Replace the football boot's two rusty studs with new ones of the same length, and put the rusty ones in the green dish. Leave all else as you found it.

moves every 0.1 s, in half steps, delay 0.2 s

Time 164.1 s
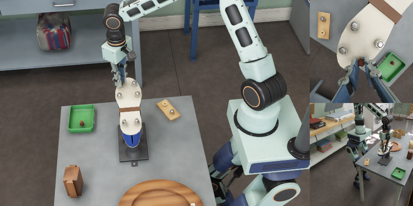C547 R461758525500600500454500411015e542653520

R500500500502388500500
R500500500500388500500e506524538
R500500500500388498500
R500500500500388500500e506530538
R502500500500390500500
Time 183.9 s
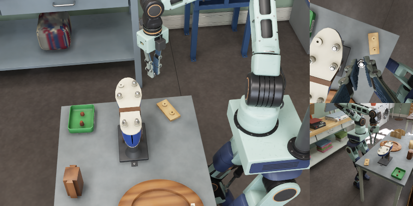C547 R489747527500600500573500568015e574664544

R403502490502452502500
R440520495500464504500
R468530497500478504500
R488520501500490502500
R496508500e494510506
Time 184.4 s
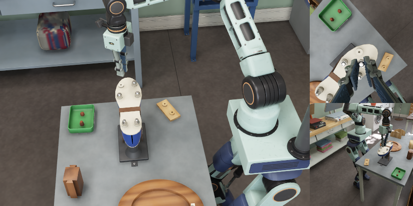C547 R463745525501600500537500593015e548673545

Re498506504
hold
R500504500
R500516500
R500530500
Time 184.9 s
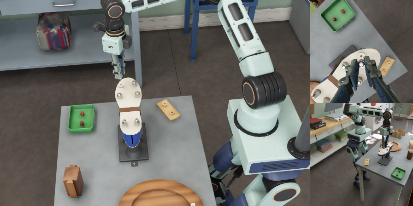C547 R461747525500600500533500594015e547675546

R500536500
R502534500
R502520500
hold
hold
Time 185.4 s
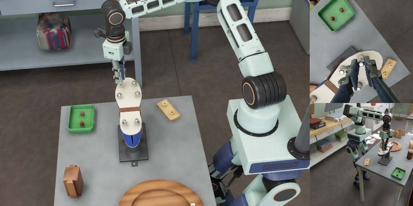C547 R461755525500600500533500594015e546677547

R500500500
R500504500
R500506502
R500508500
R500508500
R500508500
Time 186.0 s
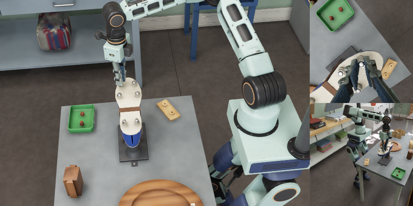C547 R462756525500600500533500594015e546678548

R500508500
R502508502
R502500502
hold
hold
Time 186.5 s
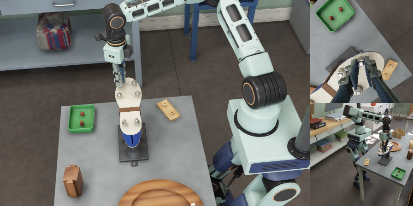C547 R461758525500600500533500594015e546678548

hold
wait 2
R502500502500534500500
R502502502500570500500
R502502502502594500500e499470478
R502504502500606498500
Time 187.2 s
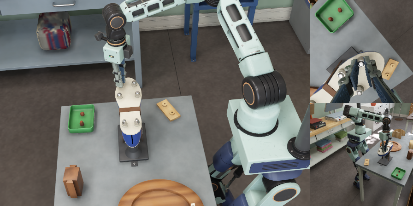C547 R461758525500600499542501591015e546677547

R502504502500612500500
R502504502500612500500e499466470
R502504502500612498500
R502504502500614498500
R502504502502612498500e495470468
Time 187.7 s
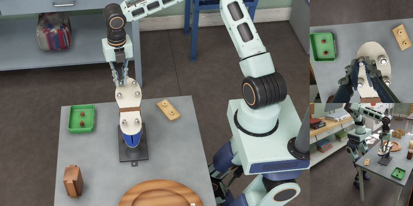C547 R461758525499600500598501518015e546668540

R502504502500614498500
R502504502500612500500
R502504502500610500500
R502504502500610498500e490480466
R502504502500612498500
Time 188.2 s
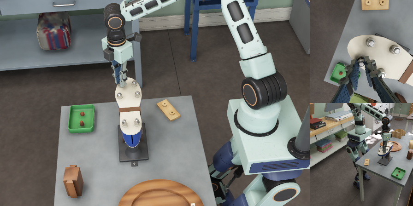C547 R461758525499600500564500423015e545660531

R502504502500612500500
R502504502500614500500e491482468
R502504502500610498500
R502504502500610498500
R502504502500614500500e491488468
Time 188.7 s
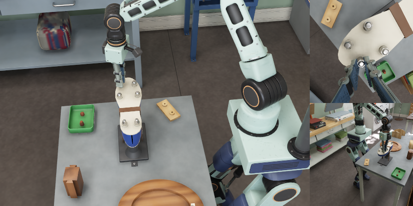C547 R461758525499600500466500406015e543654522

R502504502500614500500
R500502502500612500500
R500502502500612500500e491492472
R500500502500612500500
R500500502500612500500
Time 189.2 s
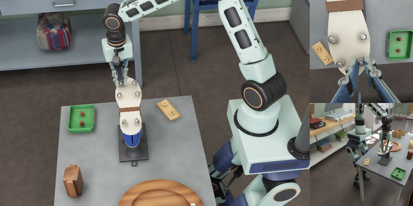C547 R461758525500600500402499482015e541651513

R500498502500598500500
R500498502500584500500e495496484
R500494502500550500500
R500492502
hold
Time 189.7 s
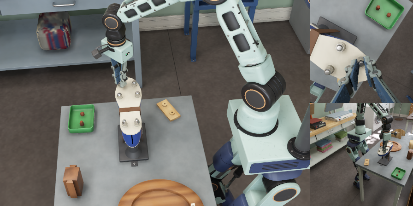C547 R461758525500600500428500569015e539649507

R500492502502500500500
hold
hold
R502500500500500500500
hold
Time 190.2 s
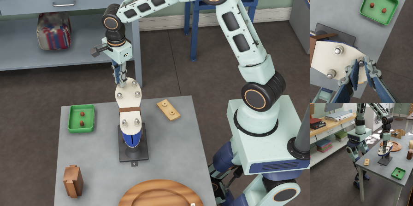C547 R461758525500600500434500575015e538649506

hold
hold
R500500500500500500500
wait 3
R500500500500500500510
hold
hold
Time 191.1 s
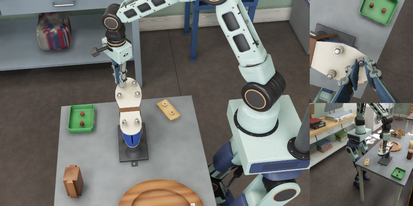C547 R461758525500600500434500575015e538649506

hold
hold
R500498500500474500500
R500494502500440500500
R500494502500414500500
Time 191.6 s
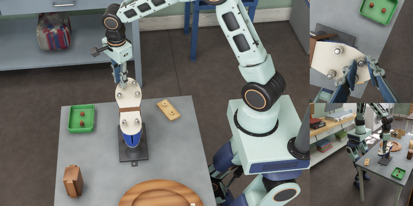C547 R461758525500600500432500574025e538649506

R500496500502398500500e509506524
R500500500502392500500
R502502500500392498500
R502502500500392498500
R500500500500388500500e510510534
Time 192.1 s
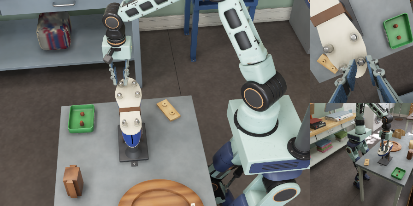C547 R461757525500600501400500495025e540650511

R500500500500390500500
R500502502500390498500
R500502500500388498500e508516534
R500500500500388500500
R500500500500388500500
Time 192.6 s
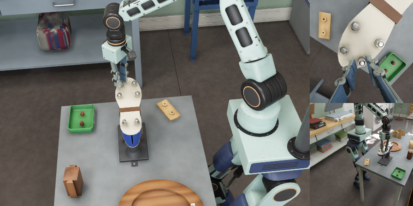C547 R462757525500600500454500411025e542653519

R500502498500390498500e506522536
R500502500500390498500
R500502502500392500500
R500500500500388500500e508528538
R500500498500390500500
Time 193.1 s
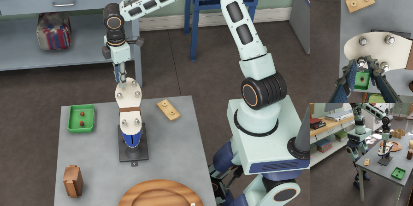C547 R462757525500600500554500416025e544658528

R500502500500390500500
R500502500500388500500e504532536
R500500500500388498500
R500500502500392498500e501536532
R500502500500390500500
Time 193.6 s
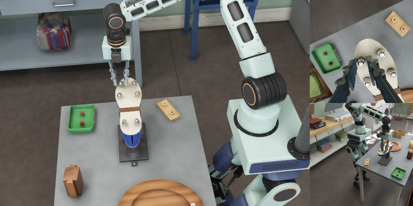C547 R462757525500600500600500504025e546666538

R500502500500390500500
R500500498500398500500e499532526
R500500498500410500500
R500502500500436500500
R500502500500472500500
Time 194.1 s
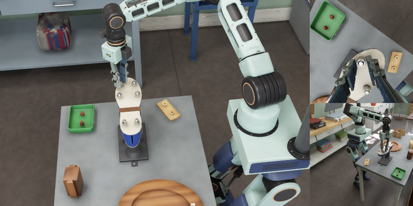C547 R462757525500600500550500587025e546675545

hold
R502500500500500500486
hold
R500500500
hold
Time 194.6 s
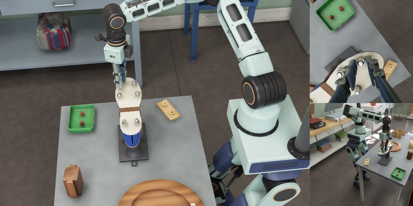C547 R462758525500600500531500595020e546677547

hold
R500500502500500500495
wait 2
R500500502500536500500
R500500502500574500500e499480486
R500500502502594500500
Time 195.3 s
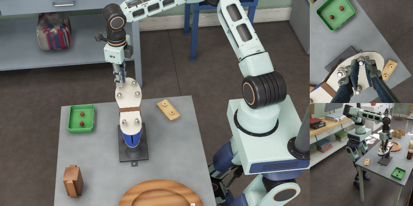C547 R462758525500600500534500594015e546677547

R500500502500604500500
R500500504500612500500e499466472
R500500504502614500500
R500500504502614500500e497468468
R500500504500612500500
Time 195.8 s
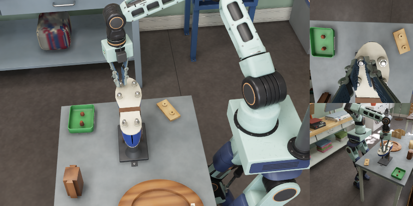C547 R461758524500600499596501528015e546670542

R502500504500612500500
R502500504502612498500
R502500504502610498500e492474464
R504500504500612500500
R504500504500614500500
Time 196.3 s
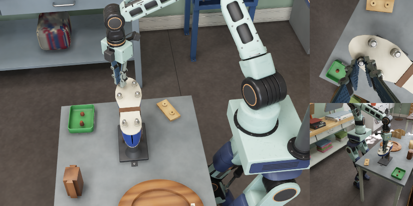C547 R461758524500600500573500431015e545661532

R504500504500610498500e492478466
R504500502500612498500
R504498502500614498500
R504498502500610498500e491486468
R504498502500612498500
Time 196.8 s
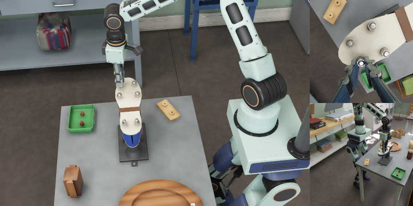C547 R461758525499600500477499403015e543655523

R504498500500610500500
R504498500500614500500e493488470
R502498500500610500500
R502498500500614500500
R502498500500612500500
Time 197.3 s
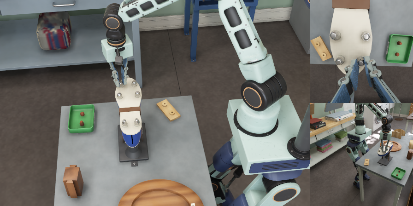C547 R461758525499600500404499471015e541651515

R500498500500608500500e493494478
R500498500500600500500
R500498500500586500500
R500498500500550500500
hold
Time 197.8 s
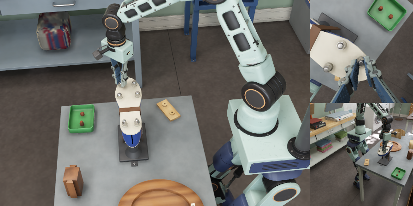C547 R462758525500600500424500565015e539649508

hold
hold
R498498500500500500510
hold
hold
hold
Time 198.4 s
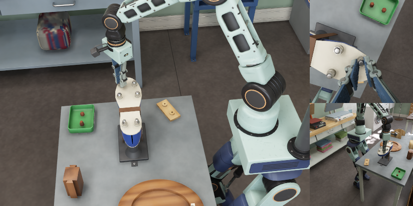C547 R462758525500600500434500575015e538649506

R502502500500480500500
R502502500500446500500
R500500500500418500500e507504522
R500500500500402500500
R500500500500394500500
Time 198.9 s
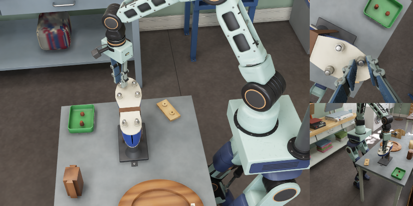C547 R461758525500600500421500561025e539649507

R502502498500388498500e507510530
R500500500500388498500
R500500502500390500500
R500500500500390500500e509512532
R500500500500390500500
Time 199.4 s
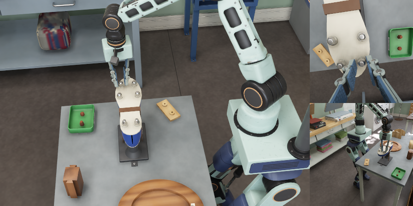C547 R461758525500600500406500467025e541651514

R500500500500390500500
R500502500500392500500e508518534
R500502500500388498500
R500500502500388498500
R500500498500388500500e508522536
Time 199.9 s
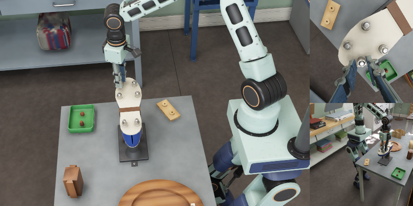C547 R461758525500600500480500402025e543655522

R502500498500388500500
R500502500500390500500
R500500500500390500500e506528536
R500500500500390500500
R500502502500390500500e504532536
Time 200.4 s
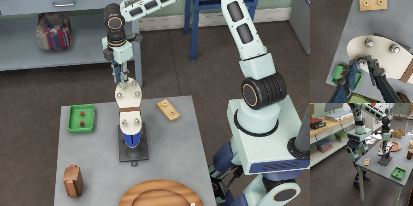C547 R462758525500600500575500434025e545661532

R500502500500390500500
R500500500502390500500e501534532
R500500498502392500500
R500500500500390500500
R500500500500396498500e499536526
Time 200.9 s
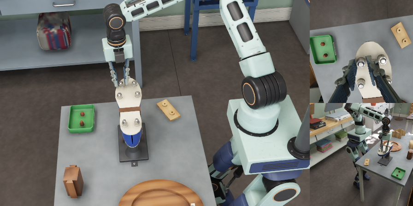C547 R462758525500600500595500532025e546669541

R500500500500406498500
R500502500500434500500
R500502500500470500500
R500500500500492500500
hold
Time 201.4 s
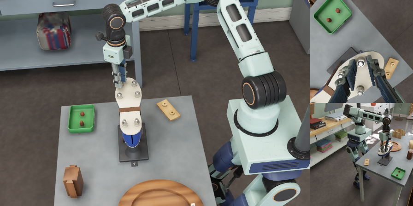C547 R462758525500600500535500594025e546678547

R500500500500502500486
R502500500500502500500
hold
R500500500
hold
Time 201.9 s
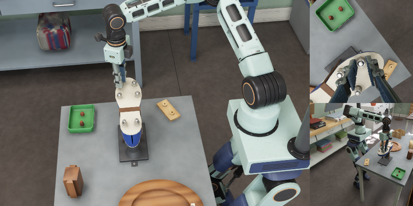C547 R462758525500600500532500595018e546678547

hold
R500500502500500500495
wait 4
R500500502500536500500
R500500502500572500500e501478486
R500500502500596500500
R500500502500606500500e501468476
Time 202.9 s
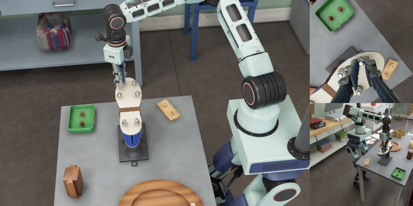C547 R462758525500600500541500591015e546677547

R500500502502610500500
R500500502502612500500
R500500504500614500500e499468470
R502500504500612500500
R502500504502612500500
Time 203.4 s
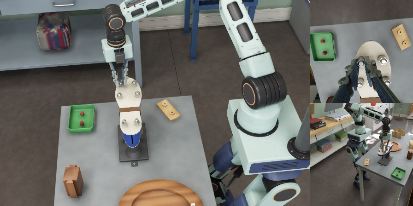C547 R461758525500600500598500518015e546668540

R502500504502614498500e494470464
R502500504500614498500
R502500504500612500500
R502500502502610500500e494474464
R502500502502612498500
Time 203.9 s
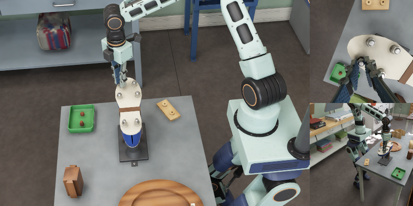C547 R461758525500600499565500424015e545660531

R504500502500614498500
R504500502500614500500e494482466
R504498502500614500500
R502498502500606500500
R502498500500580500500
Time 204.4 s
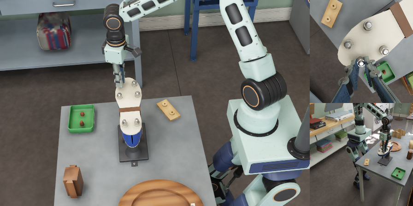C547 R461758525500600500466500406015e543654522

R502498500500552500500
R502498500500542500500
R502498500500538500500e498498494
R502498500500536500500
R502498500500540500500
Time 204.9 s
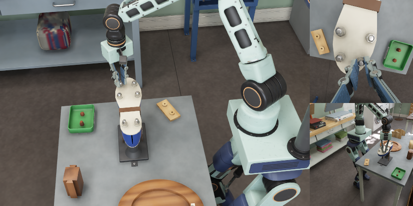C547 R461758525500600500414500448015e541652515

R502498500500568500500
R502498500500596500500
R502498500500608500500e491492476
R500498500500608500500
R500498500500598500500
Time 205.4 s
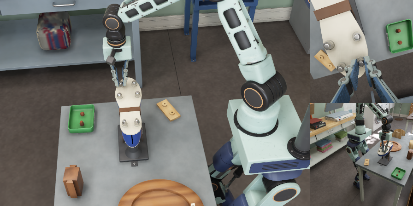C547 R461758525500600500400500503015e540650511

R500498500500584500500
R500498500500552500500
hold
hold
hold
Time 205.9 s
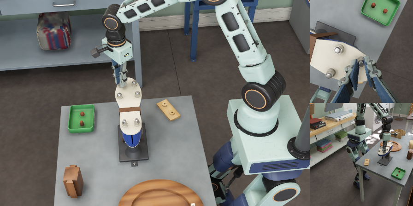C547 R462758525500600500433500574015e538649506

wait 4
R498496500500500500510
hold
R500498500
hold
R500500500500482500500
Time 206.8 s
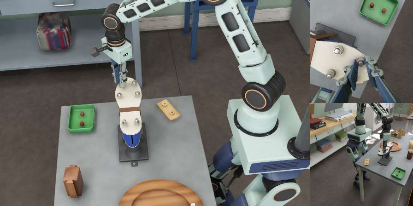C547 R461758525500600500433500575025e538649506

R500500500500448500500e507504518
R500502500500418500500
R502502502500400500500
R502500500500392500500
R500500500500390500500e509510530
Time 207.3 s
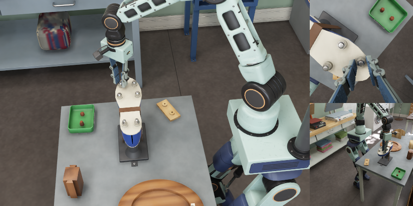C547 R461758525500600500412500547025e539650509

R500500500500388498500
R500500500500390498500
R500500498500392500500e509510532
R500500500500392500500
R500500502500392500500
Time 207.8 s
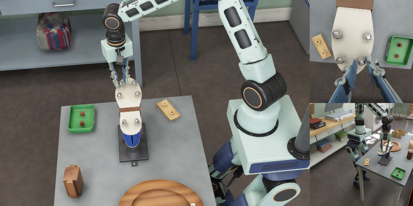C547 R461758525500600500415500447025e541652515

R500502500500388500500e510518534
R500502500500388500500
R502500500500388498500e508522538
R500500498500390500500
R500500500500388500500
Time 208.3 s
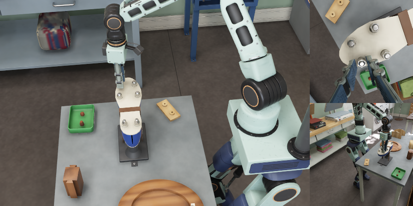C547 R462758525500600500502500400025e544656524

R500500500500390500500e506528536
R500502500500388500500
R500502500502388500500
R500500500502390500500e502532534
R500500500500390498500
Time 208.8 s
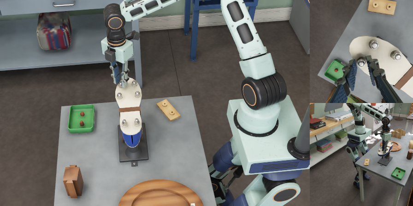C547 R462758525500600500588500452025e546663534

R500502502500392498500
R500500500500390500500e501534530
R500500498500390500500
R500502500500394500500
R500502500500406500500e499532524
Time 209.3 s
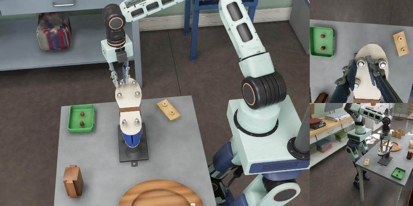C547 R461758525500600500586500551025e546671543

R500500500500434500500
R500500500500470500500
hold
hold
R502500500500500500486
